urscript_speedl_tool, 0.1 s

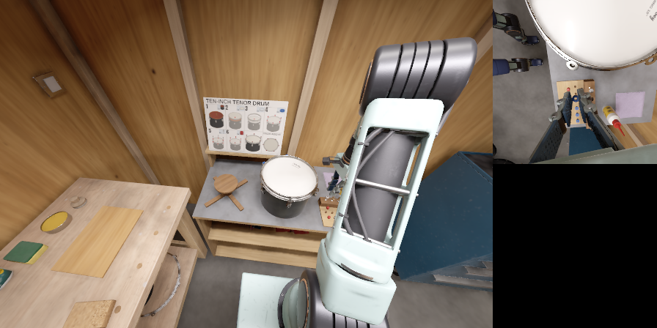R 382 599 430, 1 100 1, -8 -1 100, 14. Base. Camera 808, 0 71 70, 100 0 0

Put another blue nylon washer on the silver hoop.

speedl(in_tool([0.235, 0.044, -0.099, -0.02, 0.05, -0.31]), a=5)
rq_move(239)
set_base([0.000, 0.000, 0.00])
